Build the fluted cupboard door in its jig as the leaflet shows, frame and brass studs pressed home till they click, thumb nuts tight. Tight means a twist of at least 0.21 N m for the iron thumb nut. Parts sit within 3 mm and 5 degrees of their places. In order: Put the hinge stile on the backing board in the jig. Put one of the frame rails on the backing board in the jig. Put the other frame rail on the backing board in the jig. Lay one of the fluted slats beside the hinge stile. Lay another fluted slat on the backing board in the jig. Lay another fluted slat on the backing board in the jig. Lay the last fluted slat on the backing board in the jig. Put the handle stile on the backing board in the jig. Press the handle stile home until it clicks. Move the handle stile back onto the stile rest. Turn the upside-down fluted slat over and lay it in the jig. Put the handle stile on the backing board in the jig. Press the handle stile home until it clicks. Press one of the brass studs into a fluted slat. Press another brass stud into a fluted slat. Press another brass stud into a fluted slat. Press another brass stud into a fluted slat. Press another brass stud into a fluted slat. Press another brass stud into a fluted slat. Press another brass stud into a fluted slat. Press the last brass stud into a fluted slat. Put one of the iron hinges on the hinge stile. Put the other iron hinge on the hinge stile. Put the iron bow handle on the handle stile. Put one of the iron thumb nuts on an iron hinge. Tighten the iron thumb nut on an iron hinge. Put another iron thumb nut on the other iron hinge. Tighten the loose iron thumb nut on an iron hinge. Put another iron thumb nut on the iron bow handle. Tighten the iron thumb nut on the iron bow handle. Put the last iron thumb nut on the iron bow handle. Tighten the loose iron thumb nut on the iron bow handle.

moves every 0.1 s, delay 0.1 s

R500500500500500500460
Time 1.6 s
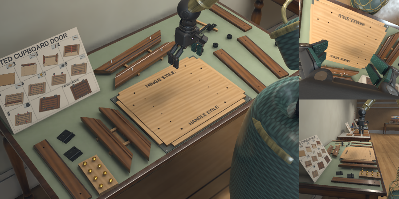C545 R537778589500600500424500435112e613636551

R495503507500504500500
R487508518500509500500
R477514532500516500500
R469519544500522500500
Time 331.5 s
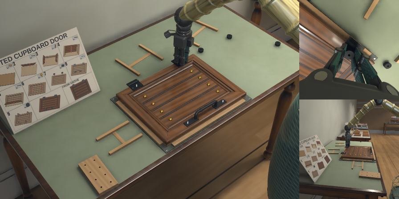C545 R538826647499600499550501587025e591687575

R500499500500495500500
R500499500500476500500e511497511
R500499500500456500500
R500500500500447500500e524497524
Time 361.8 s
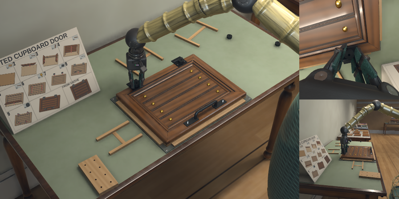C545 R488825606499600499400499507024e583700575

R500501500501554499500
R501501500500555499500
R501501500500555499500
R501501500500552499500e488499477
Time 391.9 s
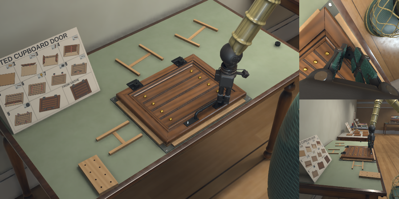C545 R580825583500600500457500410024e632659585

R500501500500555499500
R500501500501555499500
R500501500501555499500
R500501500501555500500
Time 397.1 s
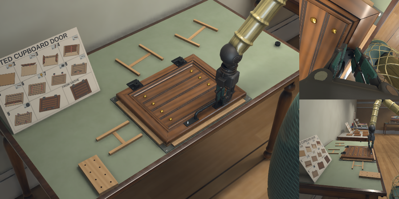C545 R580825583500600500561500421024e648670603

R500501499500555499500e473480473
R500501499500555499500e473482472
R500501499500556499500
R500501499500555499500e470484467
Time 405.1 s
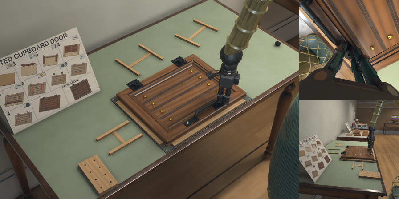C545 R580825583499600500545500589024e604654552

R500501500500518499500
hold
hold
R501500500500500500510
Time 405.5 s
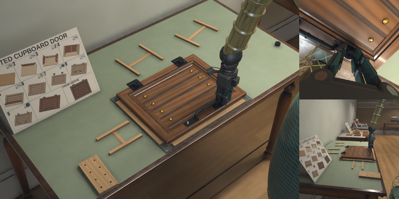C545 R580825583500600500559500581024e602655549

R501500500500495500507
R501499500500476500500
R500499500500456500500e513498518
R500500500500446500500
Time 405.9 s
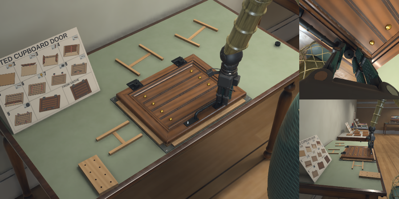C545 R580825583500600500527500596031e606654553

R500501500500445500500
R500500500500446500500e516500520
R499499500500446500500
R500499500500445500500
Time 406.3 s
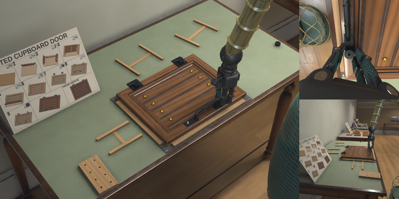C545 R580825583500600500447500585031e612654562

R500500500500445500500e517502522
R500500499500445500500
R500500500500446500500
R500500500500446500500e520506525
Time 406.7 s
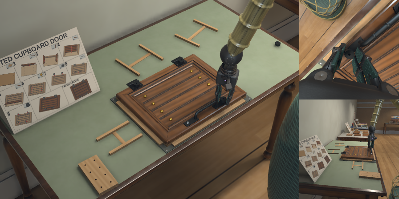C545 R580825583500600500401500517031e620655571

R500500500500446500500
R500500500500446500500
R500500500500445500500e526512532
R500500499500446499500
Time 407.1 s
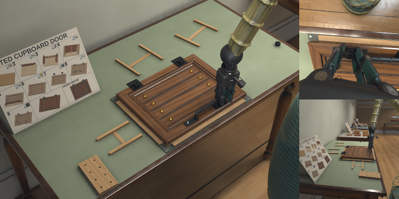C545 R580825583500600500421500438031e630658584

R500500500500446500500
R500501500499445500500e530520534
R500500499500445500500e531522534
R500500500500446500500
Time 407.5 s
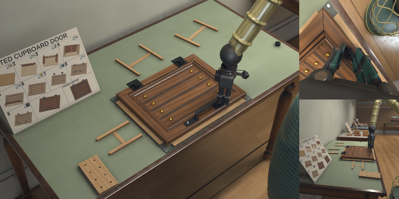C545 R580825583500600500493500400031e643666598

R500500500500446500500
R499500499500445500500e521521523
R499500499500445500500
R500501500500446500500e517519518
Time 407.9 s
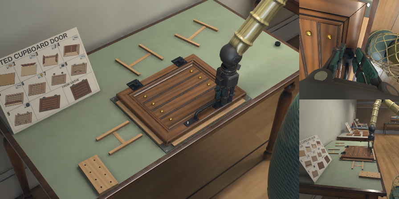C545 R580825583500600500569500428031e653675608

R500500500500448500500
R500500499500449500500e514516514
R500500499500449500484
R500500500500466500500
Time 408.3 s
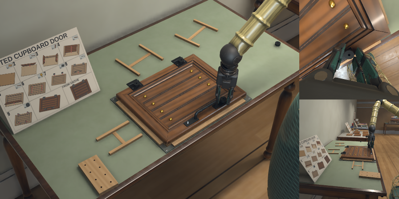C545 R580825583500600500600500498027e659682613

R499500499500489500500
R499500499500516500500e498498498
R499500499500539500500
R499500499500551500500e488487489
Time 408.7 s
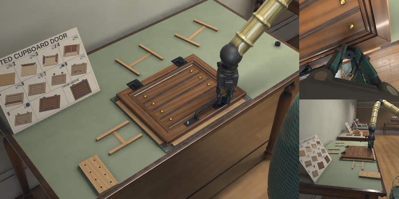C545 R580825583500600500598500481024e657681612

R499501499500553500500
R500501499500553500500
R500501499500553500500e483484484
R499501499500553500500
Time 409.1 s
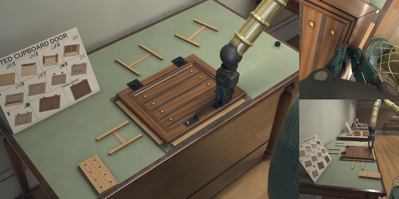C545 R580825583500600500555500417024e651674606

R500501499500555500500e478482479
R499501499500556500500
R499501499500555500500
R499501499500554499500e472482470
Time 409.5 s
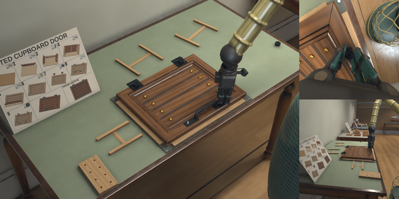C545 R580825583499600500476500403024e641665596

R500501499500556499500e472484469
R500501499500556500500
R500501499501556500500e470486467
R500501499501555500500
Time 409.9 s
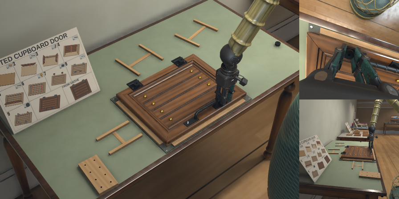C545 R580826583500600500412500453024e630658583

R500501499500555500500
R500501499500555500500
R500501499500555499500
R500501500500555499500
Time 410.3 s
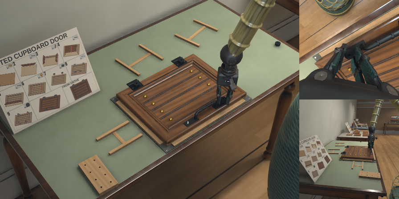C545 R580826583499600500406499534024e619655571

R500501500500555499500e481498478
R500501499501556499500
R500501499501556500500
R500501500500548500500e487500485
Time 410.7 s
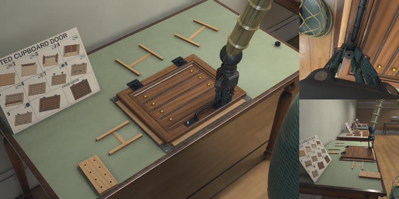C545 R580826583500600500461500592025e611654561

R500500500500483500500
R500499499500465500500
hold
hold
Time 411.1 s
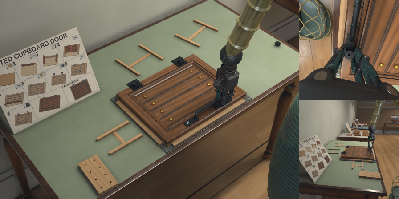C545 R580826583500600500449500586024e612654562

hold
R500499499500508500500
R500499499500518500500
R500499499500523500500
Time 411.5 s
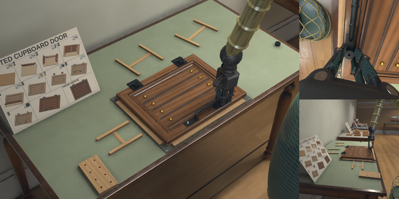C545 R580826583500600500460500592024e611654561

R500500499500493500500
hold
hold
hold
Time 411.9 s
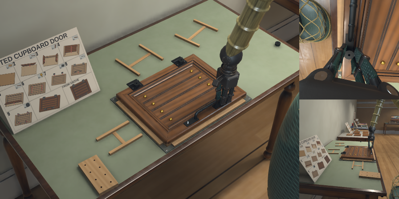C545 R580826583500600501455499589024e611654561

hold
R500500499500501500500
R500500499500502500500
R500500499500504500500
R500500500500500500500
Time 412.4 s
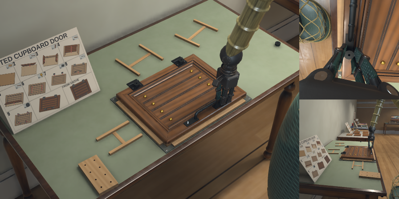C545 R580826583500600501456499590024e611654561

hold
hold
hold
hold
R500500500500499500510
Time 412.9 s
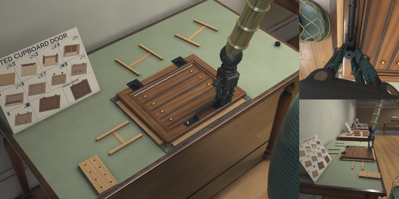C545 R580826583500600501456499590024e611654561

R500500500500499500507
hold
hold
R500498499
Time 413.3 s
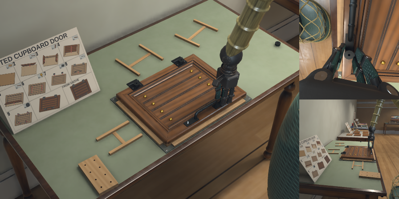C545 R580826583500600501455499589031e611654561

R500488499
R501477502500499500511
R513477518500488500500
R527484536500476500500
